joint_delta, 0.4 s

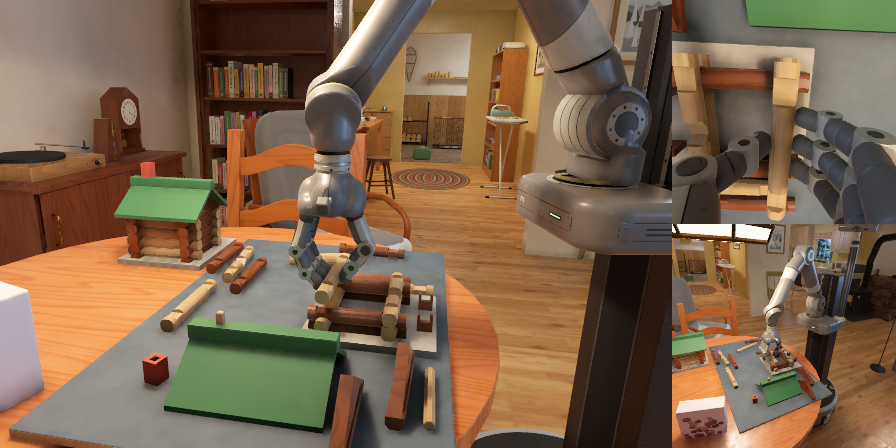R joints -6 28 0 118 -11 40 10, 527 51 102, 0 0 -100, 97 -25 0, 18, tips 0 -24 175, 30 18 178, 0 17 177, -30 17 177. Torso joints 732. Base. Camera 566 832 404, -6 -96 -27, -100 5 2

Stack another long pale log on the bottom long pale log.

R498508501500503489505485t500511496i500495498m500494498r500493498 B500500500
